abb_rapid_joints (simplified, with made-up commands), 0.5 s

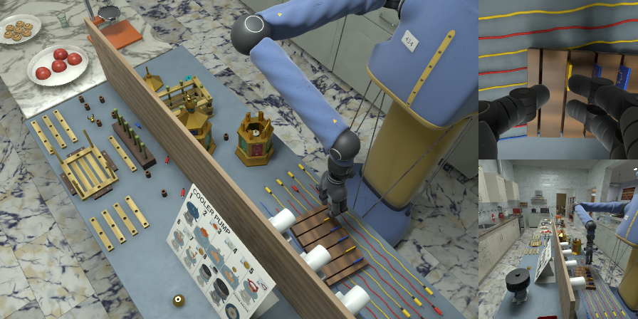R joints 92 7 -110 111 -67 -5 107, 561 145 924, -1 5 -100, 7 100 5, 18, tips 0 -21 177, 15 19 178, -15 20 178. Torso joints 815. Base. Camera 1184 537 2202, -30 -47 -83, -85 53 0
MoveAbsJ [92.3,6.9,-110.4,111.0,-67.4,-5.2,106.6], v10, fine, tool0;
g_MoveTo 17.9;
Set_thumb [0.0,-20.9,176.5];
Set_index [15.2,19.4,177.9];
Set_middle [-15.2,19.6,178.2];
Set_torso [815.3];
Set_base [0.0,0.0,0.0];

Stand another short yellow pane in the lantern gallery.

MoveAbsJ [89.3,4.6,-112.2,107.6,-65.6,-8.1,105.9], v100, fine, tool0;
g_MoveTo 18.0;
Set_thumb [0.0,-20.6,176.5];
Set_index [15.2,19.1,177.8];
Set_middle [-15.2,19.7,178.1];
Set_torso [818.2];
